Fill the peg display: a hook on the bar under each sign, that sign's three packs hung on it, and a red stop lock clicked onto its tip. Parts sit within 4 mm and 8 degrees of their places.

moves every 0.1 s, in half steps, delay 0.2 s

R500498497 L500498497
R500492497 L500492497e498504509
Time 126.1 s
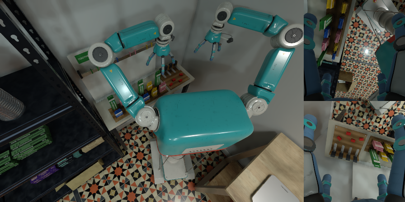C559 R583637424499600500401499488126t500427623i572500623m500572623r428500623e645591387 L511639396499600500599501512126t500573623i573500623m500427623r427500623e448600366

R500480497e505494509 L501480498e497508523
R500464497e507486516 L501466498e498502532
R500452500e506476515 L501454498e499494530
R500444500e502468510 L500444497e503486528
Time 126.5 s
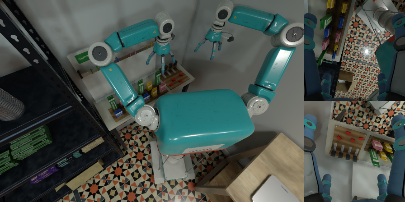C559 R583633423499600500401499488126t500427623i572500623m500572623r428500623e645589389 L511635396499600500599501512126t500573623i573500623m500427623r427500623e447600370

R500448497e502468510 L500446497e504482524
R500452497e504468508 L500452497e503478518
R501458498e504468508 L501458498e503478515
R501458498e504470508 L500460500e502480517
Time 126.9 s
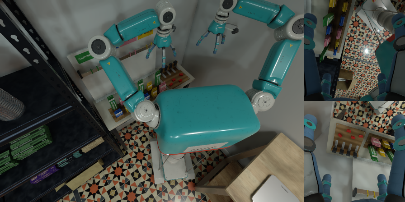C559 R583624423499600500401499488126t500427623i572500623m500572623r428500623e646584390 L511625396499600500599501512126t500573623i573500623m500427623r427500623e448598374

R500458497e504472511 L500460497e503482518
R500466497e506474512 L500466497e502484520
R498480499e506484512 L501480498e500496518
Re504498508 Le501506511
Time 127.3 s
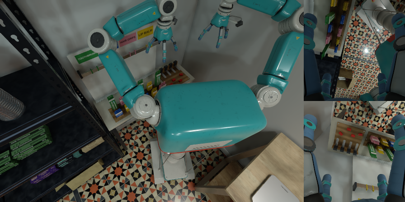C559 R583615424499600500401499489126t500427623i572500623m500572623r428500623e646577392 L511616396499600500599501512126t500573623i573500623m500427623r427500623e449593378

hold
hold
hold
hold
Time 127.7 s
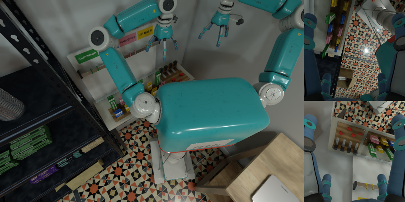C559 R583614424499600499401499489126t500427623i572500623m500572623r428500623e647576394 L511615397499600500599501512126t500573623i573500623m500427623r427500623e449593380

R501498498 B500500496
R501498498 B501500484
B503500467
B505499452
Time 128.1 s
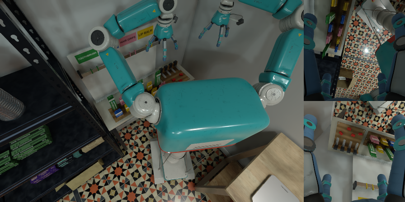C559 R583614424499600499401499489126t500427623i572500623m500572623r428500623e647576394 L511615397499600500599501511126t500573623i573500623m500427623r427500623e449593380

R503498500 B505498442
R503498503 L502498504 B506496435
B507494432
B507492436
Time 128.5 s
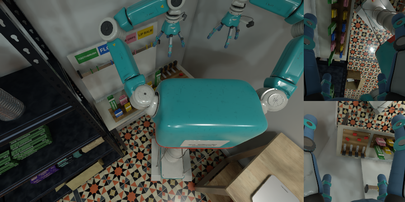C559 R600614420499600500400499507126t500427623i572500623m500572623r428500623e657576379 L524615406499600500600501493126t500573623i573500623m500427623r427500623e460593402

B506490445
B505487453
B504485463
B503484475
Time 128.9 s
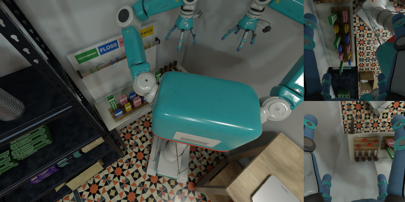C559 R616614413499600500404499526126t500427623i572500623m500572623r428500623e664576362 L539615415499600500597501474126t500573623i573500623m500427623r427500623e475593423

B501483487
B497482498
L496496492 B488482501
B478483494
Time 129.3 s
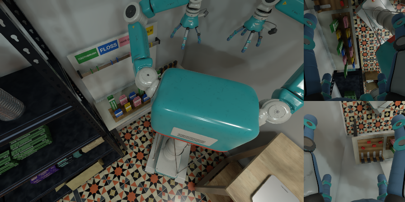C559 R619614412499600500405499530126t500427623i572500623m500572623r428500623e665576358 L543615417499600500596501470126t500573623i573500623m500427623r427500623e479593427

B469486481
R499496492 L499496492 B460487481
B452487483
B446489485
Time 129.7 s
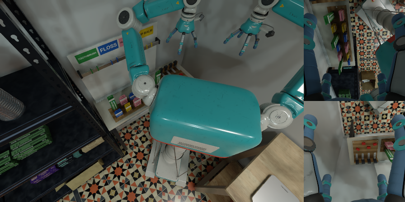C559 R612614402499600500403499526126t500427623i572500623m500572623r428500623e661576351 L536615403499600500597501475126t500573623i573500623m500427623r427500623e471593410

B440490487
B435491487
B431493487
B430494488
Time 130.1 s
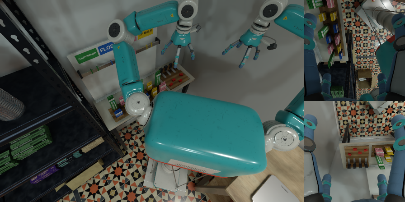C559 R604614379499600500403499523126t500427623i572500623m500572623r428500623e654576329 L527615378499600500597501477126t500573623i573500623m500427623r427500623e463593384

B429496489
B431497488
B433498490
B437499492
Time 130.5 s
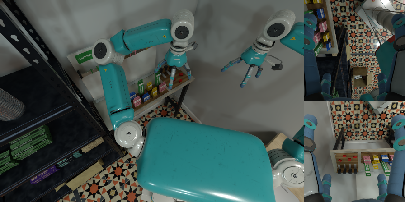C559 R597614354499600500402499521126t500427623i572500623m500572623r428500623e649576309 L520615352499600500598501479126t500573623i573500623m500427623r427500623e457593361

B442500493
B448500494
B456501495
B465501495
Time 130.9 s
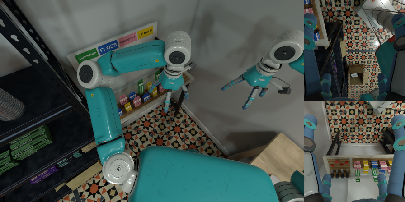C559 R591614330499600500402499520126t500427623i572500623m500572623r428500623e643576285 L514615326499600501598501480126t500573623i573500623m500427623r427500623e451593333

B474501496
B484501496
hold
hold
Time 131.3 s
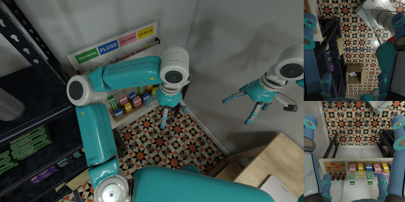C559 R588614316499600500402499520126t500427623i572500623m500572623r428500623e640576269 L511615312499600501598501481126t500573623i573500623m500427623r427500623e447593316

hold
hold
hold
hold
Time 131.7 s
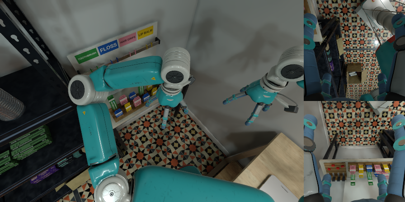C559 R589614316499600500402499521126t500427623i572500623m500572623r428500623e640576267 L512615313499600500598501480126t500573623i573500623m500427623r427500623e448593317

hold
hold
hold
hold
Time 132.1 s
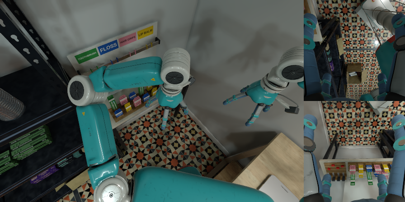C559 R589614316499600500402499521126t500427623i572500623m500572623r428500623e640576267 L512615313499600500598501480126t500573623i573500623m500427623r427500623e448593317

Rt500505500i495500500m500495500r505500500 L481498498t500495500i495500500m500505500r505500500e478494490 B500500500
Rt500512500i488500500m500488500r512500500 L458498502t500488500i488500500m500512500r512500500e451486475
L431496503t500488500i488500500m500512500r512500500e422480457
Rt500509499i490500499m500490499r510500499 L412496503t500490500i489500500m500511500r511500500e407480440
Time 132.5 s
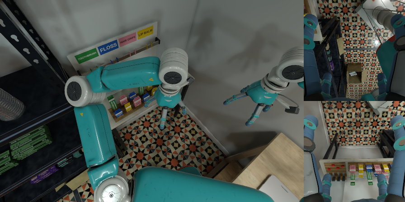C559 R589614316499600500402499521121t500433624i567500624m500567624r433500624e640576267 L508615313499600500598501480121t500567624i567500624m500433624r433500624e443591314

Rt500506500i490500500m500490500r510500500 L402496503t500494500i489500500m500511500r511500500e403486429
Rt500506500i489500500m500489500r511500500 L398496505t500495500i489500500m500511500r511500500e409504434
Rt500506500i488500500m500488500r512500500 L397498506t500495500i489500500m500511500r511500500e420518443
Rt500506500i489500500m500489500r511500500 L397498506t500494500i489500500m500511500r511500500
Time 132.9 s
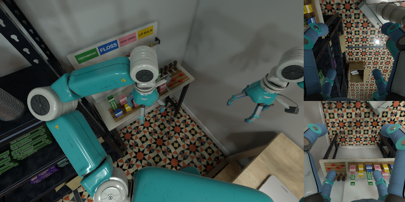C559 R589614316499600500402499521100t500442623i555500623m500555623r445500623e640576267 L490615314499600500598501480098t500557624i555500624m500445624r445500624e427589304

Rt500507500i489500500m500489500r511500500 L401498505502500501500t500493500i489500500m500511500r511500500
Rt500508500i488500500m500488500r512500500 L409496504t500492500i488500500m500512500r512500500
Rt500509500i488500500m500488500r512500500 L431496503t500491500i488500500m500512500r512500500
Rt500509500i493500500m500493500r507500500 L453498503t500491500i495500500m500505500r505500500
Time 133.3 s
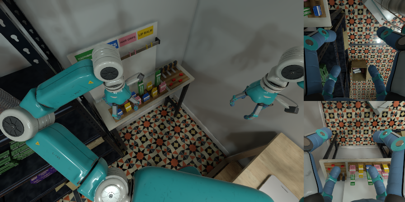C559 R588614316499600500402499521076t500452623i541500623m500541623r459500623e640576267 L466615316499600500598501480075t500548624i541500624m500460624r459500624e408595289

Rt500511500i494500500m500494500r506500500 L477498502t500489500i494500500m500506500r506500500
Rt500512500 Lt500488500e498494490
Rt500510498i483500495m500483495r517500495 Lt500490498i483500495m500517495r517500495
Rt500503500i498500500m500498500r502500500 Lt500497500i498500500m500502500r502500500
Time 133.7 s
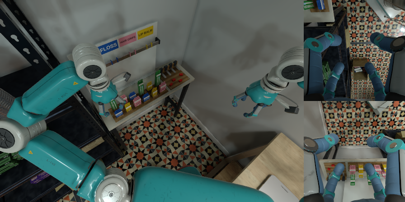C559 R589614316499600500402499521055t500464623i532500623m500532623r468500623e640576267 L460615316499600500598501480055t500536624i533500624m500467624r467500624e405596284

Rt500508498i490500497m500490497r510500497 Lt500499500
Rt500500501i506500502m500506502r494500502
Lt500499500
R500496497 L500496497
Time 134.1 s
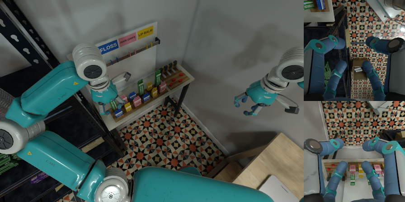C559 R588614316499600500402499521039t500472622i524500622m500524622r476500622e640576267 L460615316499600500598501480047t500532623i529500623m500471623r471500623e405595284

hold
R500496497i502500500m500502500r498500500 L500496497
hold
hold
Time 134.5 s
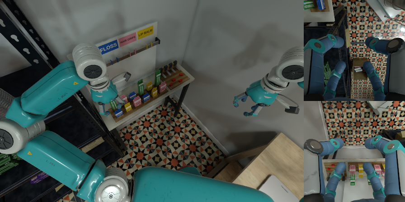C559 R588614316499600500402499521047t500469623i530500623m500530623r470500623e640576267 L460615316499600500598501480047t500531623i530500624m500470624r470500624e405595284

hold
R495500496499498504500
R488504496498492512500
R483508496495488519500e513510500
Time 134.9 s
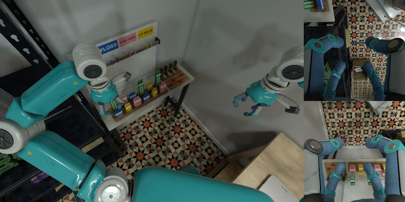C559 R588614316499600500402499520048t500469623i531500623m500531623r469500623e640575267 L460615316499600500598501480047t500531623i530500624m500470624r470500624e405595284

R475510493493484528500e517514501
R469508490493480538500e524520499
R462506490495476547500e530526498
R458498492497476554500e532530498
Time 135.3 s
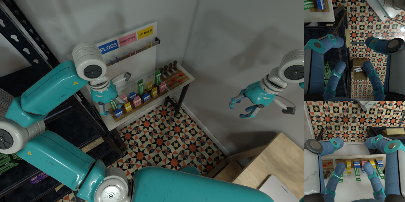C559 R582616314478597494403479509048t500469623i531500623m500531623r469500623e644579268 L460615316499600500598501480047t500531623i530500624m500470624r470500624e405595284

R455490492499480561500e537534496
R457478496504484568500e540538492
R462466505509488574500e543540488
R473454517512498577500e544544487
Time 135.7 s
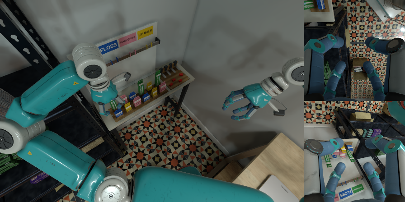C559 R573615313445582488417444496048t500469623i531500623m500531623r469500623e649584267 L460615316499600500598501480047t500531623i530500624m500470624r470500624e405595284

R489444530517510578500e545546483
R507440545521522576500e547548477
R531440561522534572500e545548473
R556450577520548565500e544550468
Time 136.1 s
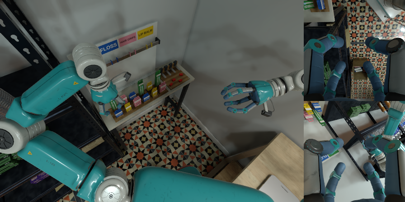C559 R569602320406533500467407486048t500469623i531500623m500531623r469500623e661595263 L460615316499600500598501480047t500531623i530500624m500470624r470500624e405595284

R583468588517560555500e541548462
R608490593511570540500e540546457
R629520589501576527500e536540452
R643552580491580514500e533536450
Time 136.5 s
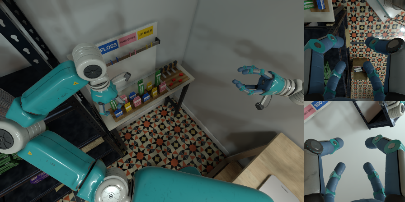C559 R583594337407495536498402480048t500469623i531500623m500531623r469500623e668603257 L460615316499600500598501480047t500531623i530500624m500470624r470500624e405595284

R654586564480578499500e530532444
R663614540467574486500
R673640509456568478500e524526432
R678652474450562470500e522524425
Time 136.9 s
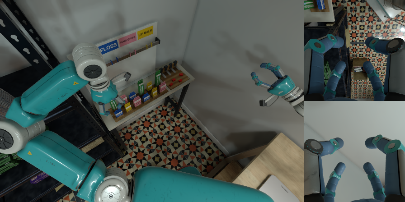C559 R616609354443496582495400492048t500469623i531500623m500531623r469500623e675611246 L460615316499600500598501480047t500531623i530500624m500470624r470500624e405595284

R675654443444552467500e515512425
R661638419444542467500e508500427
R639624399443532469500e503496433
R616608388442522473500e498490442
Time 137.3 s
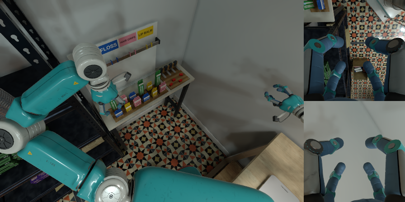C559 R655642347486538592479409535048t500469623i531500623m500531623r469500623e680615231 L460615316499600500598501480047t500531623i530500624m500470624r470500624e405595284

R596592382442516479500e494484447
R576574381446510484500e493482455
R559558386449506487500
R544544394454502491500
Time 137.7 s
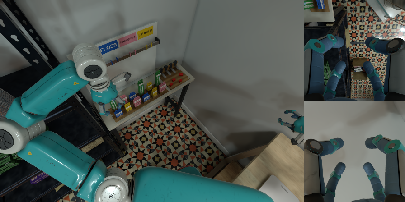C559 R680666322509573568473436572048t500469623i531500623m500531623r469500623e679613217 L460615316499600500598501480047t500531623i530500624m500470624r470500624e405595284

R530532406461500494500
R521524420467498496500
R516516436473498499500
R509510454480498499500
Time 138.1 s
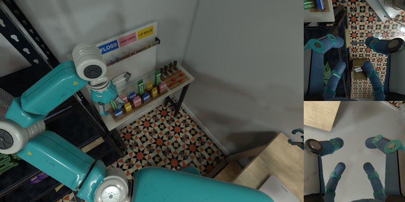C559 R689676300515590541471465589048t500469623i531500623m500531623r469500623e677608209 L460615316499600500598501480047t500531623i530500624m500470624r470500624e405595284

R505504468487500500500
R503500484493500499500
hold
hold
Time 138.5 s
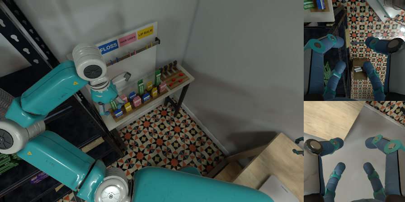C559 R691679290515595528470477593048t500469623i531500623m500531623r469500623e676606207 L460615316499600500598501480047t500531623i530500624m500470624r470500624e405595284

hold
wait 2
R499496502
hold
hold
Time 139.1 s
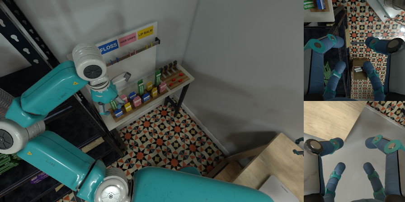C559 R690679290515595528469477592048t500469623i531500623m500531623r469500623e676606207 L460615316499600500598501480047t500531623i530500624m500470624r470500624e405595284

hold
B501500502
B503500507
B507500517
B512501528
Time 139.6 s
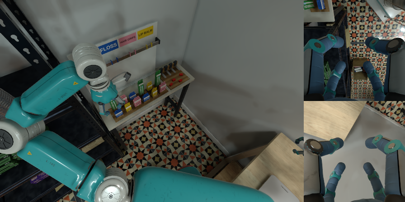C559 R690678291515595528469477592048t500469623i531500623m500531623r469500623e676606207 L460615316499600500598501480047t500531623i530500624m500470624r470500624e405595284

R499498502 B517501537
L499498502 B520502544
R499500504 L499498502 B524502552
B527503557
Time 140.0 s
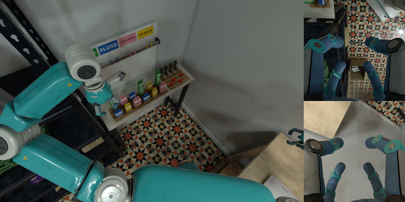C559 R687678306513595529463477590048t500469623i531500623m500531623r469500623e678606222 L455615315499600501599501487047t500531623i530500624m500470624r470500624e403595280

R499498502 B531504560
B533505563
B535506566
B536507566
